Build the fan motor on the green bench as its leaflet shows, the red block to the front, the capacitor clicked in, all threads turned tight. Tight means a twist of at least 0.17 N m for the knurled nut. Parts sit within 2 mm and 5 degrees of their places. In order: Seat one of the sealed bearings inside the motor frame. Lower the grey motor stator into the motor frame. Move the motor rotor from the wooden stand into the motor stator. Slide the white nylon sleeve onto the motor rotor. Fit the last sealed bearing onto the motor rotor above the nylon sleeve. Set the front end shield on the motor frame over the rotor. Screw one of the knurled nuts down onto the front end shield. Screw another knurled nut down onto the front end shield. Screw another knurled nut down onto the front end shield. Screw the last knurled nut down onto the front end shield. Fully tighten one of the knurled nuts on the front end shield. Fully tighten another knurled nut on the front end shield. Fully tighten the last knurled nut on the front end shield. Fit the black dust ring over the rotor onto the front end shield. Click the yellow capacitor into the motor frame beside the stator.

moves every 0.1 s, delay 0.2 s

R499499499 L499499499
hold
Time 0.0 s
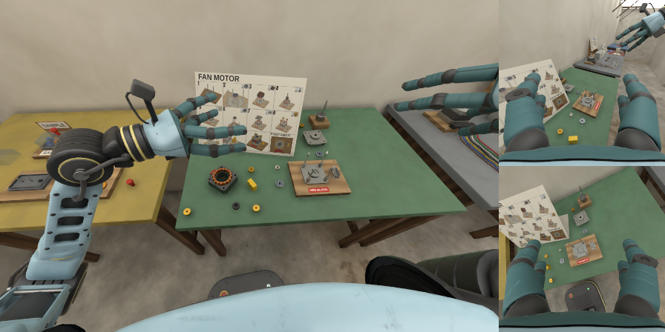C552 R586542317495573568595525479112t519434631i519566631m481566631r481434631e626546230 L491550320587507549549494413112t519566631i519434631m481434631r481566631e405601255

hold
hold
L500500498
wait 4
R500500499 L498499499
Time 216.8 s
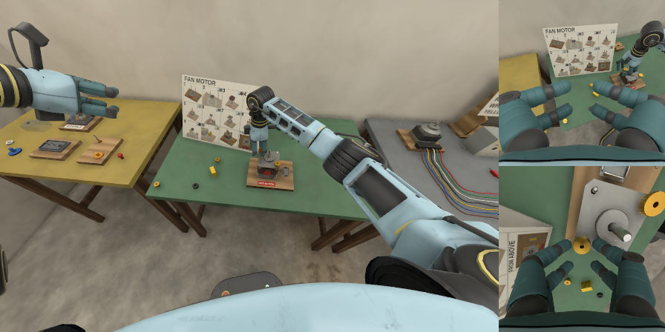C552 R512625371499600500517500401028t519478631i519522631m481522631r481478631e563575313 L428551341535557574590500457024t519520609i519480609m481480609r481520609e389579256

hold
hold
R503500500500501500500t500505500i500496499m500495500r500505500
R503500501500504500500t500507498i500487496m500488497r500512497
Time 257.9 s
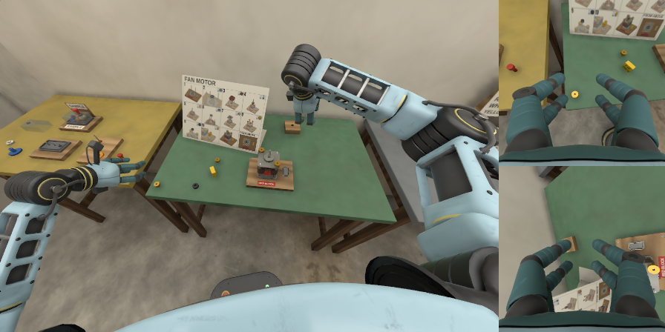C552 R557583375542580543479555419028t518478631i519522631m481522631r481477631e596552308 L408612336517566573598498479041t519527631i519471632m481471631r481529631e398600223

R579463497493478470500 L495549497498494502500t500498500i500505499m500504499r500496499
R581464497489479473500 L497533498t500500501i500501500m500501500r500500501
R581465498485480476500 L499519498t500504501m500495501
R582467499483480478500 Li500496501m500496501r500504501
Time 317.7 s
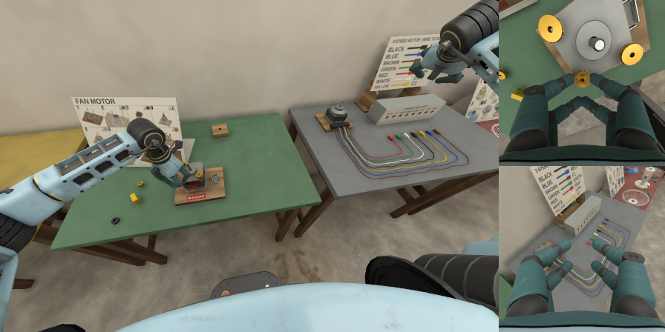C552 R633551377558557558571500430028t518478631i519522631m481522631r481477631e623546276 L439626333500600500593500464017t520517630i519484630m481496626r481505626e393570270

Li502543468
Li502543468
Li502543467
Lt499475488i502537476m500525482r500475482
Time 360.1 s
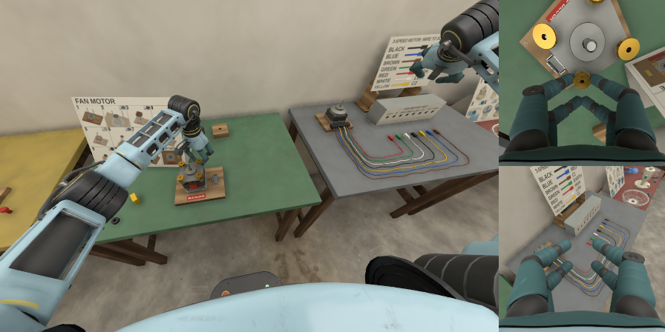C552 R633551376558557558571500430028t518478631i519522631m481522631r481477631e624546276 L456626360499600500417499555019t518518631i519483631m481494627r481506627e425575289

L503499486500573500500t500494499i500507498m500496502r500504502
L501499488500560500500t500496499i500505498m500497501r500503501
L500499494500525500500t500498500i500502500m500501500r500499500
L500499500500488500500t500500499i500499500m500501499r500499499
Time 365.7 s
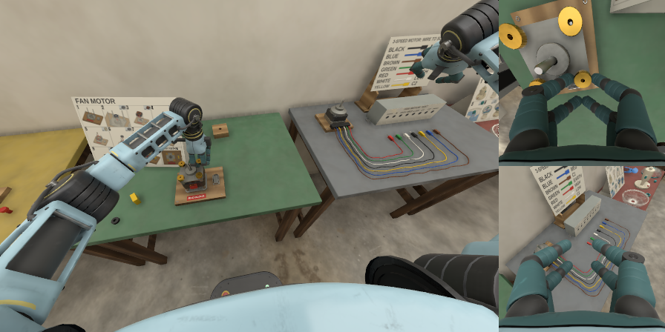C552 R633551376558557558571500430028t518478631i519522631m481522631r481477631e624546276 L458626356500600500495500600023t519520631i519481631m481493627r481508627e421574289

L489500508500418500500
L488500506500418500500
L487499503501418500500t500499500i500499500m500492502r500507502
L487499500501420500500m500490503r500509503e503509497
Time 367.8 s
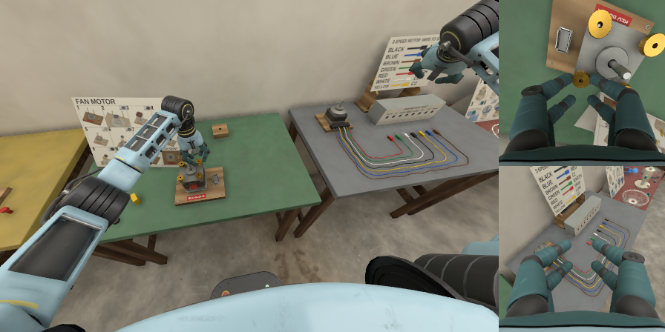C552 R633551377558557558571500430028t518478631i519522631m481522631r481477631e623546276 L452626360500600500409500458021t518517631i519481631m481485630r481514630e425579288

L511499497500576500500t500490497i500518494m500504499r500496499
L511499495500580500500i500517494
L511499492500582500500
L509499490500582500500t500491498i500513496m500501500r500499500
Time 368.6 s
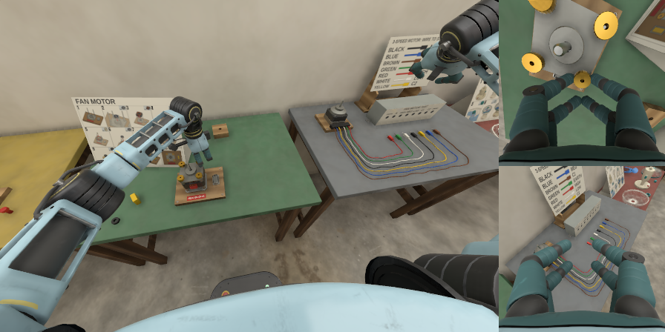C552 R633551376558557558571500430028t518478631i519522631m481522631r481477631e624546276 L458626358500600500458500591020t518518631i519482631m481492628r481507628e423574289

L500500494500525500500t500498500i500501500m500501500r500499500
L500500500500488500500t500500499i500499500m500502499r500498499
L499500505500455500500t500502500i500497500m500500499r500500499
L497500508500434500500t500504499i500495499m500497499r500503499
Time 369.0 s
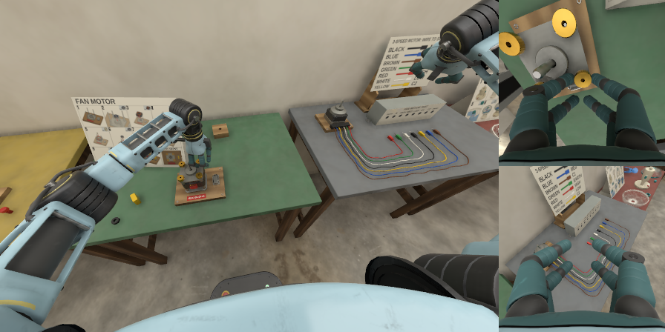C552 R633551376558557558571500430028t518478631i519522631m481522631r481477631e624546276 L458626355500600500511500599022t519520632i519482631m481489629r481510629e420574288

L494499510500424500500t500503500i500496500
L492499509500420500500i500498500
L490499508500418500500t500499500m500494501r500507501
L489500506500418500500m500493502r500508502
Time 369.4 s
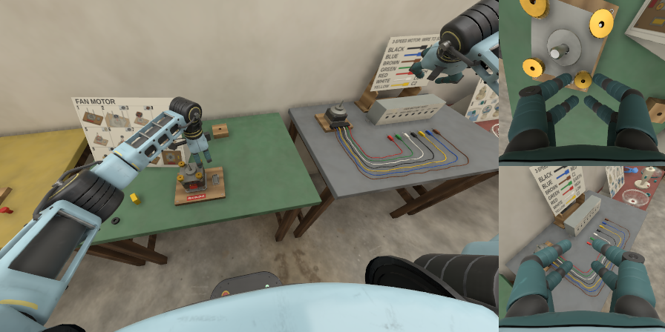C552 R633551377558557558571500430028t518478631i519522631m481522631r481477631e623546276 L457626358500600500448500585029t519523631i519478631m481487628r481511628e423575289

L488499503501418500500m500493502r500508502e505507499
L487499500501419500500t500495500i500505500m500499502r500502502e502509497
L487500497500424500500e500510496
L489500496500437500500t500492497i500512496m500510497r500490497e500508497
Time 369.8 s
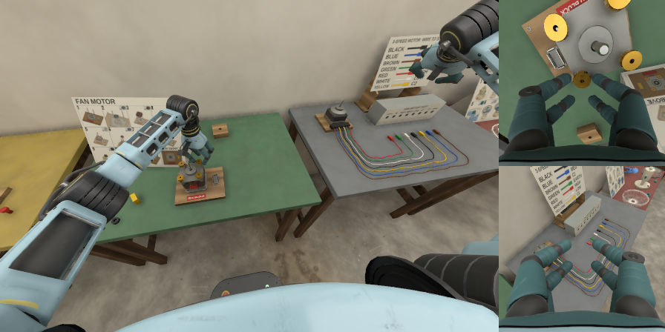C552 R633551377558557558571500430028t518478631i519522631m481522631r481477631e623546276 L454626360500600500400500503027t519521631i519478631m481481630r481519630e425576289

L494500498500472500500t500483492i500527487m500526488r500474488
L500500500500510500500t500479489i500534481m500531482r500468482
L506499501500544500500t500482492i500531484m500522488r500478488
L509499500500565500500t500483494i500529487m500514493r500485493
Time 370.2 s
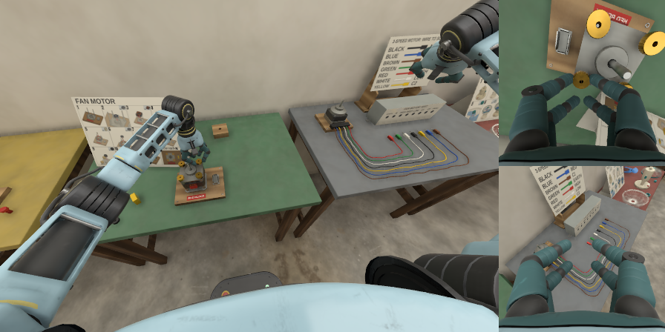C552 R633551377558557558571500430028t518478631i519522631m481522631r481477631e623546276 L452626360500600500409500458019t518517629i519482631m481494626r481506626e425578288

L511499498500576500500t500485495i500527488m500512494r500487494
L512499496500580500500t500486495i500525489m500511495r500489495
L511499493500581500500t500487496i500522491m500509496r500491496
L509499490500582499500t500490497i500518493m500505498r500495498
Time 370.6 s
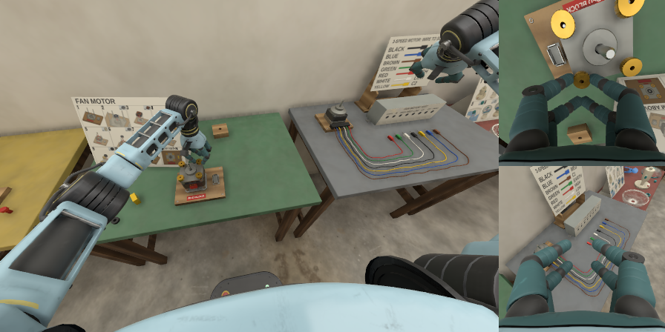C552 R633551377558557558571500430028t518478631i519522631m481522631r481477631e623546276 L455626360500600500405500533019t519517630i519483631m481494626r481505627e425575290

L508499489500582499500t499491497i500514494m500503499r500498499
L506499488500581499500t499493498i500511496m500500501r500501500
L504499487500576500500t499495499i500508498m500497501r500503501
L504499489500564499500t499497499i500505499e492499497
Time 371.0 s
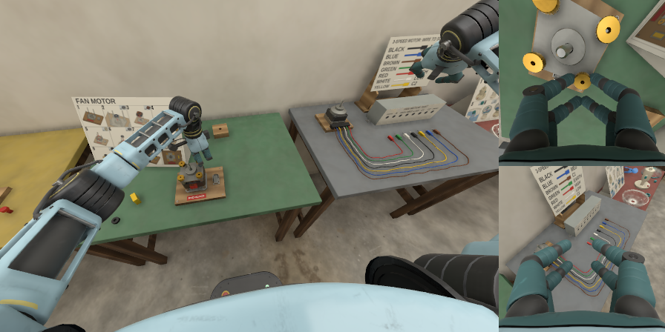C552 R633551377558557558571500430028t518478631i519522631m481522631r481477631e624546276 L457626358500600500464500593018t519518630i519483630m481493627r481507627e423574289

L503499494500529500500t500498500i500501500m500500499r500499500e498501498
L503499499500491499500t500500499i500499500r500499500e506503502
L501499505500456500500t500502500i500497500m500499500r500502500
L498500508500435500500t500503499i500496499m500497500r500503500
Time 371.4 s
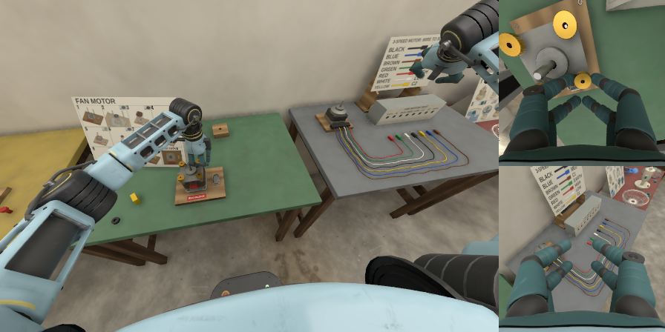C552 R633551377558557558571500430028t518478631i519522631m481522631r481477631e624546276 L458626356500600500507500600022t519519631i519482631m481492627r481507628e421574288

L495500509500424500500r500503500
L492500509500420500500i500499500
L489500508500418500500t500499500m500493501r500507501
L488500505500418500500t500499501i500500501m500492503r500509503
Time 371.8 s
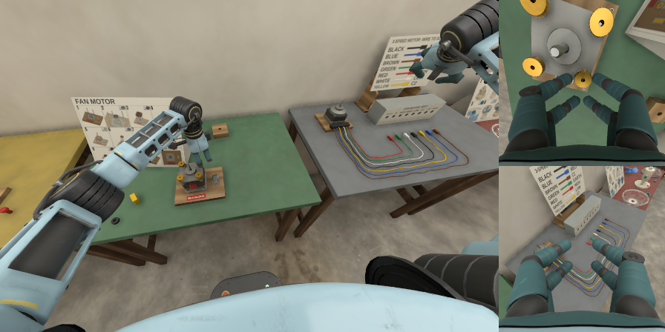C552 R633551377558557558571500430028t518478631i519522631m481522631r481477631e623546276 L457626358500600500447500585027t519522630i519479630m481490627r481510628e423575289

L487499503501418500500t499500501m500491503r500509503
L487499500501420500500i500499500m500493502r500507502e502509497
L488499498500428500500m500495501
L490500496500441500500m500497501
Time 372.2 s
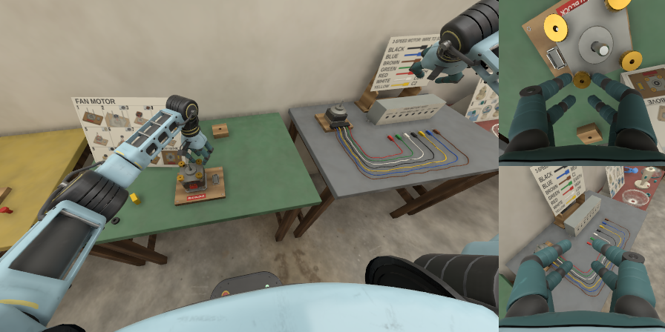C552 R633551377558557558571500430028t518478631i519522631m481522631r481477631e623546276 L454626360500600500401500514027t519522631i519479631m481482630r481518630e425575289

L493500497500461500500r500502500
hold
L498499498500491500500
hold
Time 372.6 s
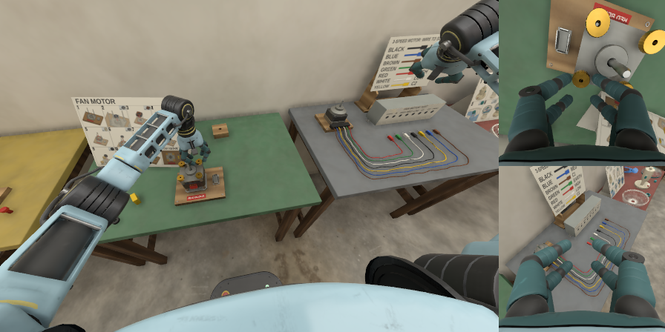C552 R633551377558557558571500430028t518478631i519522631m481522631r481477631e624546276 L451626360500600500411500455027t518522631i519478631m481478631r481521631e425578288

L500499497t501501500
hold
Lt501502500i500499500m500499500r500501500
L501499496500501500500
Lt501496500i500504500m500505500r500496500
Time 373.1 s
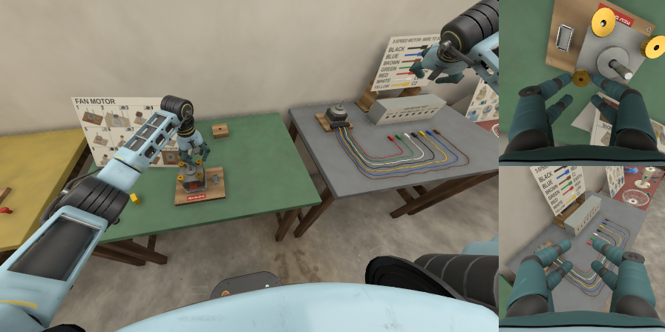C552 R633551376558557558571500430028t518478631i519522631m481522631r481477631e624546275 L451626360500600500413500450028t518522631i519478631m481478631r481522631e425578288

Lm500505500
L501499496500501500500t501496500
Li500499500m500505500r500496500
Lt500501500m500505500r500496500
Lr500496500
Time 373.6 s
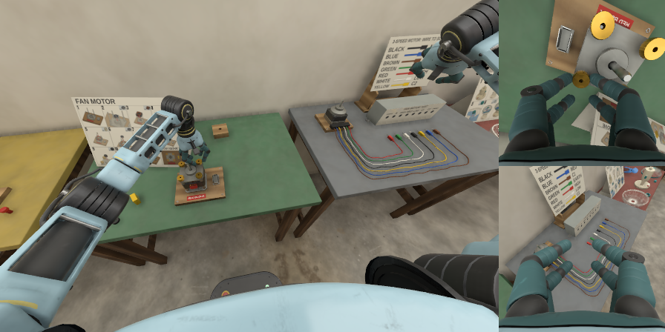C552 R633551376558557558571500430028t518478631i519522631m481522631r481477631e624546276 L451626360500600500413500451022t519518631i519480631m481482631r481518631e424579288

Lt500495499i500509498m500507498r500493498
Lt500482493i500528488m500524487r500476488
Lt500472485i500541475m500537474r500463475
Lt500475487i500536479m500528481r500472482
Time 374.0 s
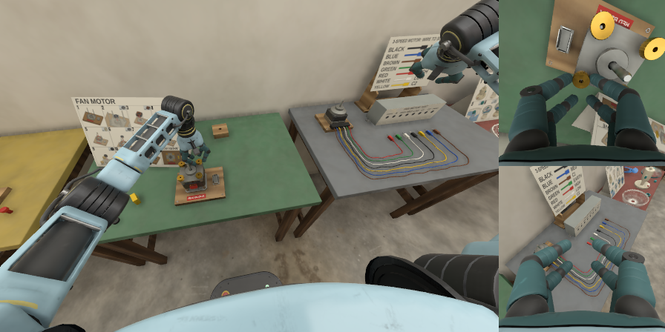C552 R633551377558557558571500430028t518478631i519522631m481522631r481477631e624546276 L451626360500600500413500451021t518517631i519480631m481488630r481513630e424579288

L500499499500501500500t500482492i500528486m500516491r500484491
L500499499500506500500t500488495i500521491m500509495r500492496
L501499500500512500500
L502499500500517500500m500509495
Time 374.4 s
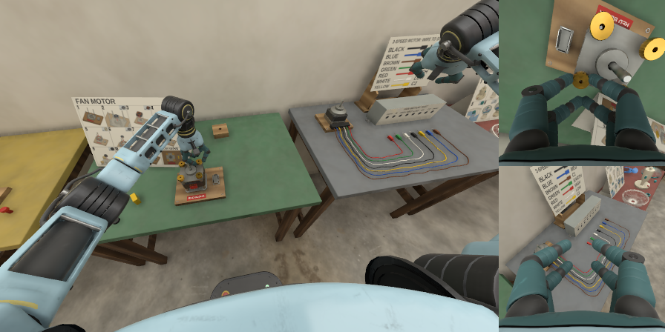C552 R633551377558557558571500430028t518478631i519522631m481522631r481477631e624546276 L452626360500600500412500453018t518516630i519482631m481495627r481506627e425579288

L503499500500521500500
L503499499500523500500t500484494i500524489m500513493r500487493
L503499499500524500500t500481492i500528486m500517490r500483490
L503499500500524500500t500478489i500532482m500521486r500479486
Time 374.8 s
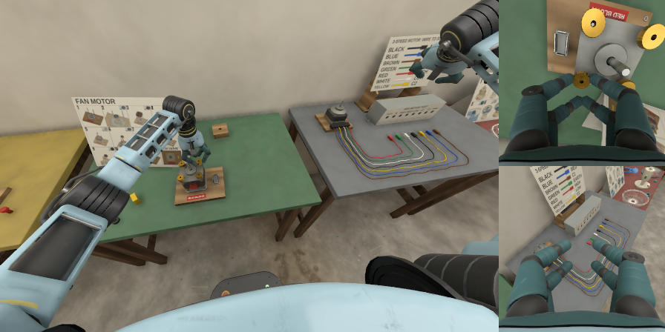C552 R633551377558557558571500430028t518478631i519522631m481522631r481477631e624546276 L452626360500600500405500468019t519517630i519482631m481495627r481506627e425578288

L503499500500524500500t499476487i500536478m500524482r500476483
L503499500500524500500t499473485i500538475m500527479r500473480
L504499500500525500500t499471483i500542471m500530475r500470476
L504499502501525499500
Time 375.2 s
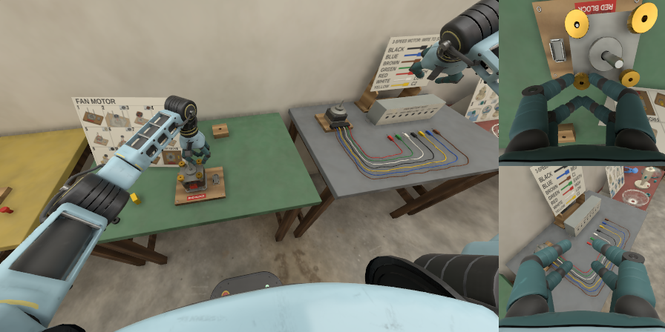C552 R633551377558557558571500430028t518478631i519522631m481522631r481477631e624546277 L454626360500600500400500497015t520515629i519484630m481496626r481506627e425577289

L504499502500525499500
L504498502501524500500t498472484r500470476
L504498502501524500500
L505498503501524500500
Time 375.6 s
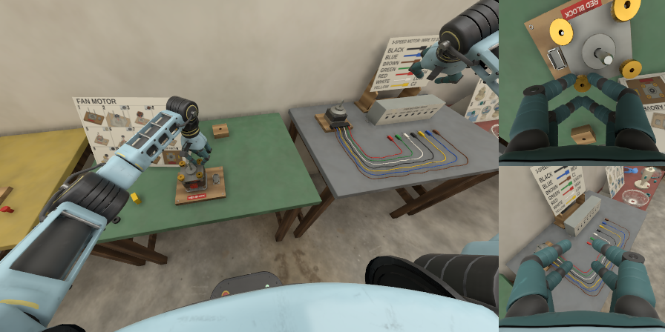C552 R633551377558557558571500430028t518478631i519522631m481522631r481477631e624546277 L455626360500600499402500520012t520514629i519486629m481496626r481505626e425576290

L505498503500525500500t498475485i500537473m500529477r500471477
L506498504501525500500t499477486i500535475m500528478r500472478
L507497505501525499500t499479488i500532477m500527480r500473480
L508497504501525499500t499480489i500531478m500526481r500474481
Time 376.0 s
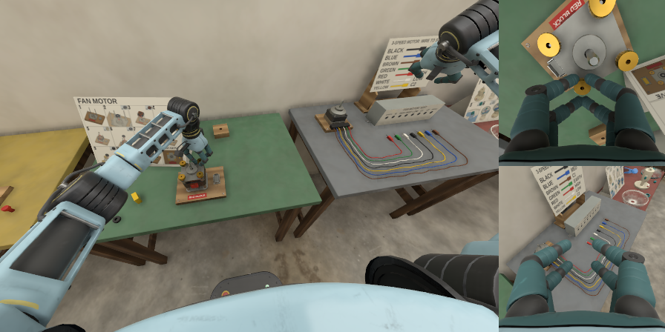C552 R633550377558557558571500430028t518478631i519522631m481522631r481477631e624546278 L456627359500600499412500547006t520511628i519489629m481496626r481505626e425576291

L508497504501525499500
L509497504501525500500t498482490i500529481m500525482r500475482
L510497504501525500500t498485492i500526484m500523484r500477485
L510497503501525500500t498487493i500524486m500521486r500479486
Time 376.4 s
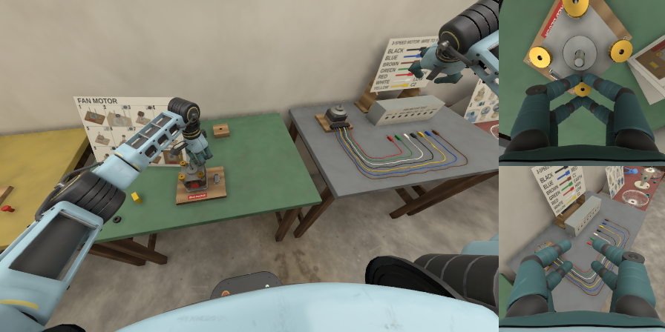C552 R633550377558557558571500430028t518478631i519522631m481522631r481477631e625546278 L456627359500600499425500566001t520508627i519491627m481496626r481506627e425576291

L511496503501525499500t498487494i500523487m500522487r500478487
L512496503501525499500t498489495i500520489m500520489r500480489
L512496502501525499500t498491496i500518491m500518490r500482491
L513497502501525500500t498494498i500514493m500514493r500486493
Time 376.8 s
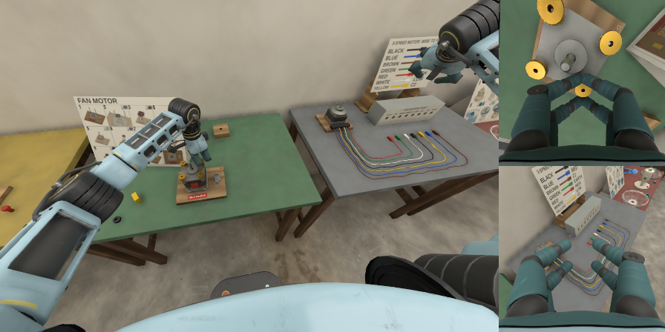C552 R633550377558557558571500430028t518478631i519522631m481522631r481477631e625546278 L457627358500600499444500583000t520506627i519493627m481496627r481506627e424575290

L513497501501525500500t498498500i500510496m500510496r500491496
L513497500501525500500t498501501i500505498m500505498r500495498
L512497500500526499500t497503501i500502499m500502499r500498499
L511498499500526499500t497504501i500499500m500499500r500501500
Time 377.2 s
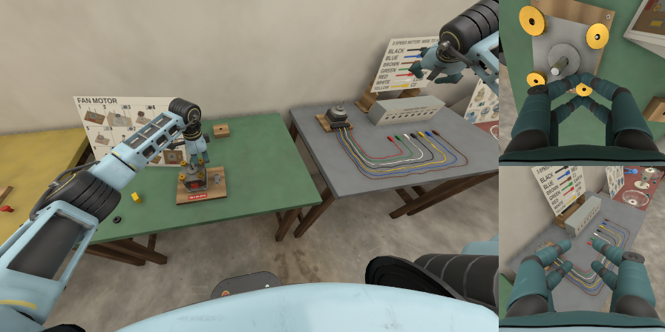C552 R633550377558557558571500430028t518478631i519522631m481522631r481477631e625546278 L457626357499600500467500594000t522505628i519491628m481495628r481506628e423575290

L503499500500499500500t496505502i500499501m500498501r500502501
hold
hold
hold
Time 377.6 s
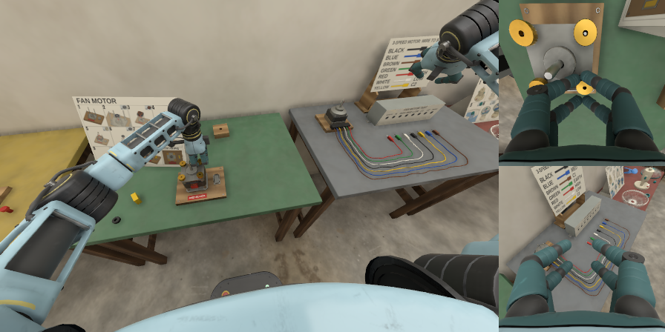C552 R633551377558557558571500430028t518478631i519522631m481522631r481477631e625546277 L457626356500600500480500598000t523506628i519491628m481493629r481508629e422574289

hold
L501499499500500500500i500497501m500499500r500501500
hold
Lt497503501
hold
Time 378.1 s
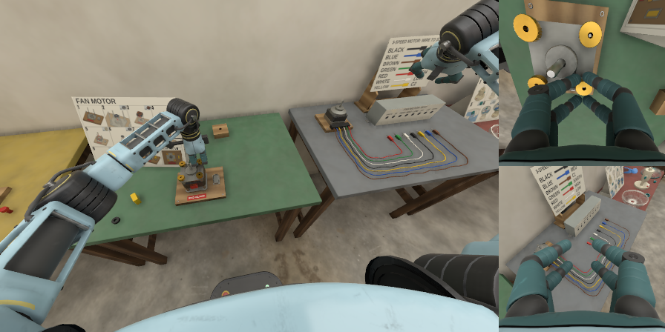C552 R633551377558557558571500430028t518478631i519522631m481522631r481477631e624546276 L456626356499600500474500597001t522508629i519491629m481493629r481509629e421574289

hold
L500499499500500500500
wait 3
L500499499500500500500
hold
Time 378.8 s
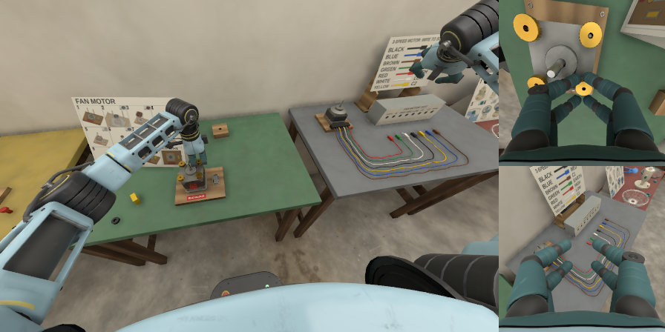C552 R633551377558557558571500430028t518478631i519522631m481522631r481477631e624546276 L455626356499600500473500596001t521509629i519491629m481492629r481510629e419574288

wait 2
Lt499503501
Lt499507501i500493501m500495501r500504501
Lt499513502i500487502m500488502r500511502
Lt499516502i500484503m500484502r500515502
Lt499512501i500483503m500486501r500513501
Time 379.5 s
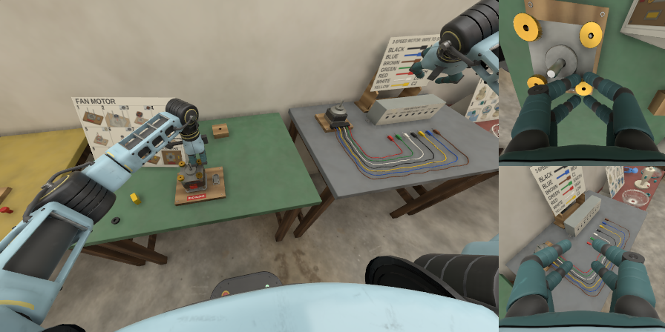C552 R633551377558557558571500430028t518478631i519522631m481522631r481477631e624546276 L455626356500600500473499596009t521514630i519489629m481488630r481513630e419574288

L498500497t498506500i500484502
Li500484502
Li500485502
Li500485502
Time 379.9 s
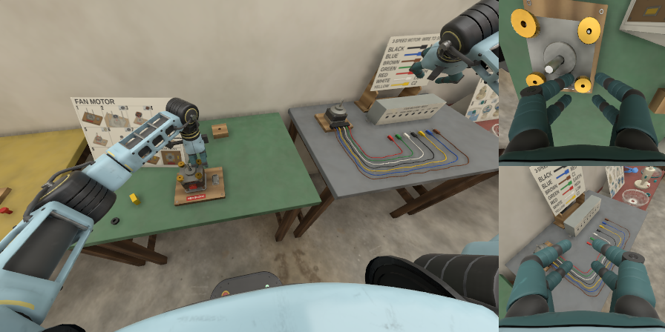C552 R632551376558557558571500430028t518478631i519522631m481522631r481477631e623546276 L455626356499600500474499597029t519526631i519481630m481475631r481525631e419574288

Li500484502
Li500484502
Li500483502
Li500483502
Li500483502
Li500486502
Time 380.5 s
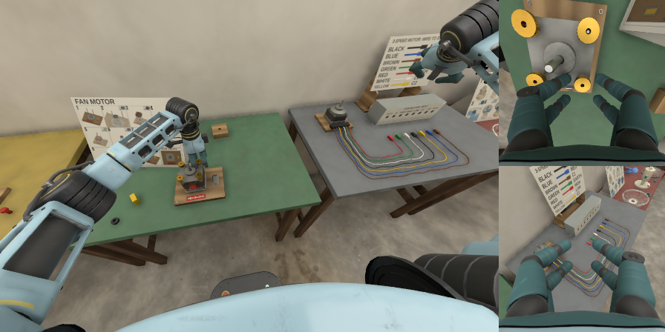C552 R632551376558557558571500430028t518478631i519522631m481522631r481477631e623546276 L455625356499600500474500597034t519526631i519476630m481474631r481526631e419574288

hold
Li500488502
Li500489502
L500503497i500490502
L503504498500501500500i500491502
hold
L502503499500502500500i500497501
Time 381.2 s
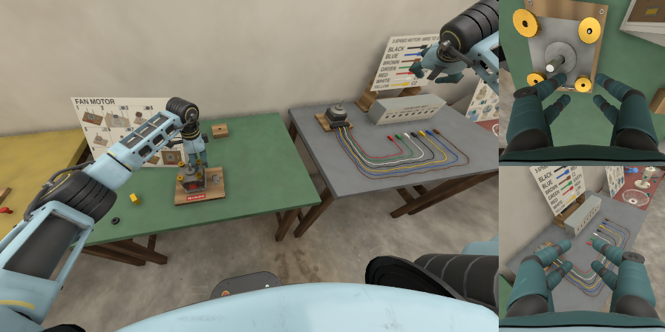C552 R632551376558557558571500430028t518478631i519522631m481522631r481477631e623546276 L456626356499600500474500596040t519526631i519469632m481474631r481526631e419574288

Li500502500
Li500509499
Li500511498
Li500510498
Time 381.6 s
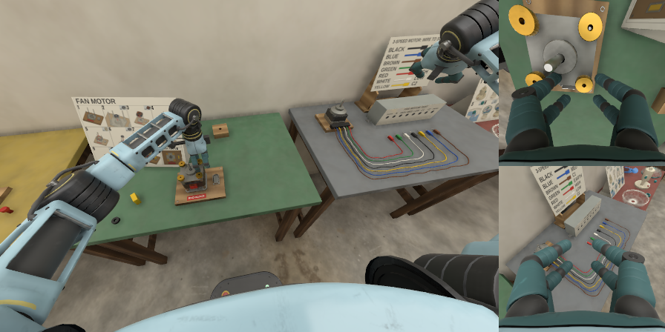C552 R633551377558557558571500430028t518478631i519522631m481522631r481477631e623546276 L457627356499600500475500597044t519526631i519465633m481474631r481526631e421574289

hold
Li500502499
L499499499
L500498500500499500500
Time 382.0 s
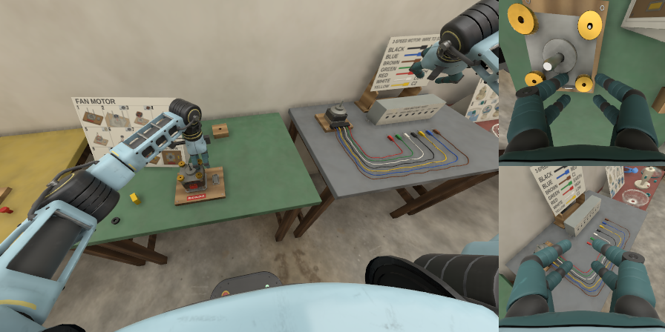C552 R633551377558557558571500430028t518478631i519522631m481522631r481477631e623546276 L457627356499600500475500597035t519526631i519475631m481474631r481526631e421574289

L501497501
L501497501
hold
L500498499
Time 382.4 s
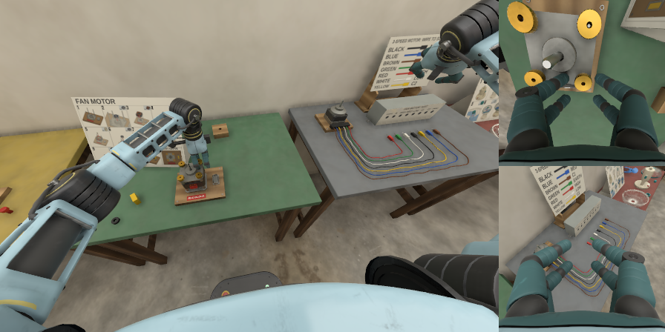C552 R633551377558557558571500430028t518478631i519522631m481522631r481477631e623546276 L457626357499600499475500597035t519526631i519475631m481474631r481526631e421574289

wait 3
L500499499
L501500499
hold
hold
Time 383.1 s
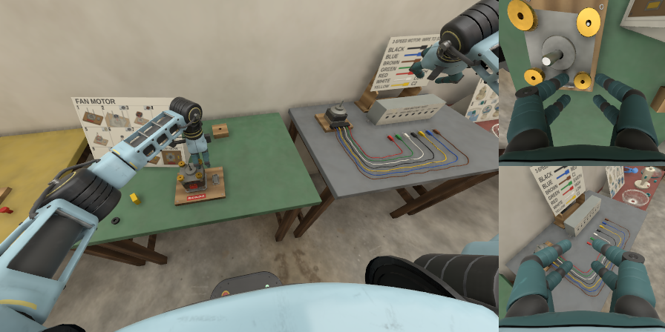C552 R633551377558557558571500430028t518478631i519522631m481522631r481477631e623546276 L458626357499600499475500597035t519526631i519474631m481474631r481526631e422574289

hold
L500499499
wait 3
L499499498500501500500
L499499499500499500500t500492498i500511498m500512497r500489497
L498500501500488500500t500497500i500503500m500503500r500497500
L498500503501473500500t500489497i500516496m500516495r500484495
